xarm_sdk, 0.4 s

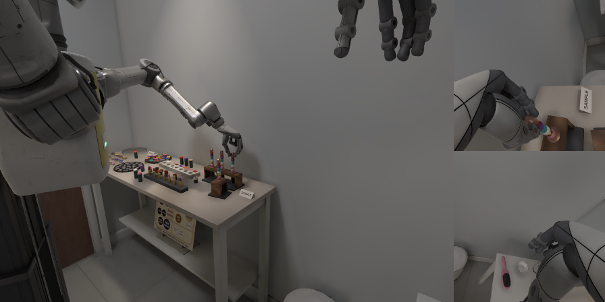R 499 -453 1338, 0 0 -100, 100 0 0, 104, tips 9 -10 133, 25 112 135, 7 113 135, -11 113 131. L 645 300 970, -1 1 -100, -91 41 1, 9, tips 17 -39 134, 25 -64 135, 6 -65 134, -11 -47 60. Base. Camera 169 -697 1298, 39 88 -27, 91 -42 -2
right.set_servo_cartesian([499.1, -453.1, 1338.2, -179.9, -0.1, 90.0])
right.set_gripper_position(850)
right.move_thumb(8.8, -10.0, 133.1)
right.move_index(24.9, 112.3, 134.9)
right.move_middle(6.5, 112.7, 135.3)
right.move_ring(-11.4, 113.1, 131.3)
left.set_servo_cartesian([644.7, 300.2, 969.9, 179.3, 0.2, -114.3])
left.set_gripper_position(77)
left.move_thumb(16.6, -38.8, 133.7)
left.move_index(25.3, -64.1, 134.8)
left.move_middle(6.1, -64.7, 134.4)
left.move_ring(-10.9, -47.0, 60.1)
base.move(0.0, 0.0, 0.0)

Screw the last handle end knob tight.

right.set_servo_cartesian([500.2, -454.5, 1337.5, -179.9, -0.1, 90.0])
right.move_thumb(8.8, -9.9, 133.1)
left.set_servo_cartesian([646.8, 299.8, 970.9, 179.6, 0.1, -101.8])
left.set_gripper_position(98)
left.move_thumb(16.6, -37.6, 133.7)
left.move_index(25.5, -65.2, 134.8)
left.move_middle(6.1, -66.1, 135.4)
left.move_ring(-10.9, -46.5, 60.5)
base.move(0.0, 0.2, 0.0)
